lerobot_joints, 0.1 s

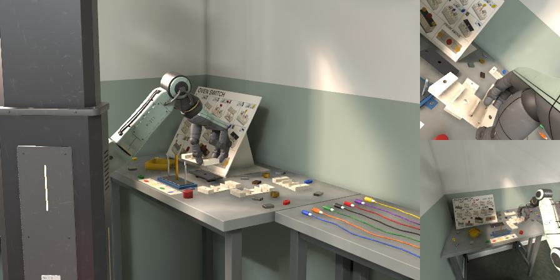R joints 67 -3 139 11 -100 -13, 289 -343 123, 1 -1 -100, 66 -75 2, 44, tips 20 25 148, 31 86 149, 7 90 150, -14 51 67. Torso joints 622. Base. Camera -1642 -491 545, 98 7 -19, 7 -100 0
{"j1.pos": 67.0, "j2.pos": -2.6, "j3.pos": 139.1, "j4.pos": 11.3, "j5.pos": -99.7, "j6.pos": -12.6, "grip.pos": 38, "thumb_x.pos": 19.9, "thumb_y.pos": 24.7, "thumb_z.pos": 148.4, "index_x.pos": 30.7, "index_y.pos": 85.9, "index_z.pos": 149.4, "middle_x.pos": 6.9, "middle_y.pos": 90.2, "middle_z.pos": 149.8, "ring_x.pos": -14.2, "ring_y.pos": 51.4, "ring_z.pos": 67.1, "t1.pos": 622.4, "forward.pos": 0.0, "left.pos": 0.0, "turn_left.pos": 0.0}

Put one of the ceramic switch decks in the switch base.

{"j1.pos": 57.6, "j2.pos": -3.4, "j3.pos": 140.6, "j4.pos": 6.4, "j5.pos": -99.3, "j6.pos": -5.2, "grip.pos": 26, "thumb_x.pos": 22.4, "thumb_y.pos": 66.8, "thumb_z.pos": 134.3, "index_x.pos": 28.1, "index_y.pos": 65.4, "index_z.pos": 143.4, "middle_x.pos": 7.2, "middle_y.pos": 64.9, "middle_z.pos": 141.3, "ring_x.pos": -14.3, "ring_y.pos": 51.4, "ring_z.pos": 67.1, "t1.pos": 622.5, "forward.pos": 0.0, "left.pos": 0.0, "turn_left.pos": 0.0}
